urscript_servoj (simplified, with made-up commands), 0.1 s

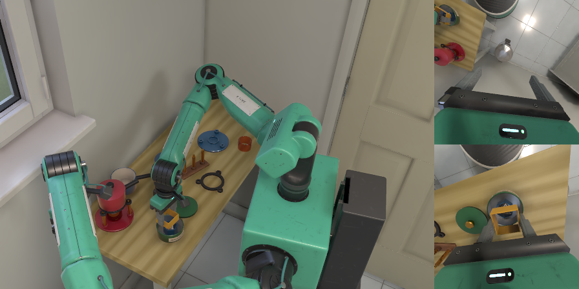R joints 98 38 -114 124 -95 71 -74, 446 -134 878, 0 0 -100, 35 94 0, 53. L joints 126 43 -104 98 -62 98 -125, 552 220 1200, 0 0 -100, 0 100 0, 110. Torso joints 613. Base. Camera 59 893 2193, 16 -73 -67, -97 -26 4
right: servoj([1.7165, 0.6605, -1.9909, 2.1626, -1.6640, 1.2308, -1.2930])
right: rq_move(132)
left: servoj([2.2075, 0.7433, -1.8100, 1.7189, -1.0866, 1.7044, -2.1888])
left: rq_move(0)
set_torso([0.613])
set_base([0.000, 0.000, 0.0000])

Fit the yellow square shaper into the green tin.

right: servoj([1.7129, 0.6527, -1.9890, 2.1610, -1.6658, 1.2298, -1.2856])
right: rq_move(141)
